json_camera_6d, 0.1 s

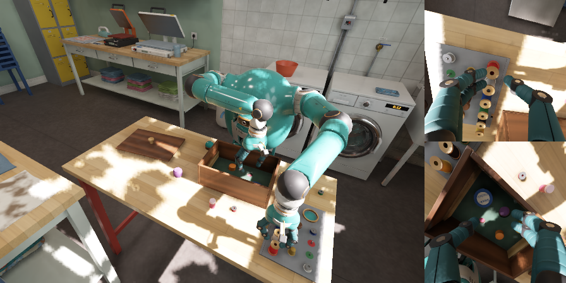R 145 92 806, -5 82 58, -95 14 -29, 56, tips 0 -37 146, 12 36 147, -12 36 146. L 191 295 639, -1 82 58, -95 -19 26, 29, tips 0 24 145, 12 -22 147, -12 -22 146. Base. Camera 679, 3 -81 -58
{"right": {"position": [0.145, 0.092, 0.806], "rotation": [0.317, 0.561, -0.765, -0.947, 0.141, -0.290], "gripper": 0.056, "thumb": [0.000, -0.037, 0.146], "index": [0.012, 0.036, 0.147], "middle": [-0.012, 0.036, 0.146]}, "left": {"position": [0.191, 0.295, 0.639], "rotation": [-0.325, 0.544, -0.774, -0.946, -0.194, 0.261], "gripper": 0.029, "thumb": [0.000, 0.024, 0.145], "index": [0.012, -0.022, 0.147], "middle": [-0.012, -0.022, 0.146]}, "base": [0.000, 0.000, 0.000]}

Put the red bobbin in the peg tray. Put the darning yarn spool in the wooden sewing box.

{"right": {"position": [0.098, 0.070, 0.805], "rotation": [0.267, 0.575, -0.773, -0.962, 0.114, -0.248], "gripper": 0.056, "thumb": [0.000, -0.037, 0.146], "index": [0.012, 0.036, 0.147], "middle": [-0.012, 0.037, 0.147]}, "left": {"position": [0.170, 0.270, 0.658], "rotation": [-0.325, 0.544, -0.773, -0.946, -0.193, 0.262], "gripper": 0.029, "thumb": [0.000, 0.023, 0.145], "index": [0.012, -0.022, 0.147], "middle": [-0.012, -0.023, 0.146]}, "base": [0.000, 0.000, 0.000]}
